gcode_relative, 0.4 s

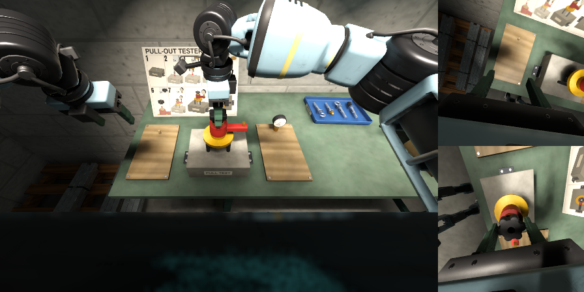R 473 5 234, 0 0 -100, 100 8 0, 54. L 430 277 253, 33 2 -94, 8 -100 0, 68. Base. Head 0 53. Camera 127 1 543, 60 0 -80, 0 -100 0

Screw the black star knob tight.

T1 G91 G1 X0.0 Y-0.6 Z-0.1 A0.7 B0.2 C-47.0 S44.4
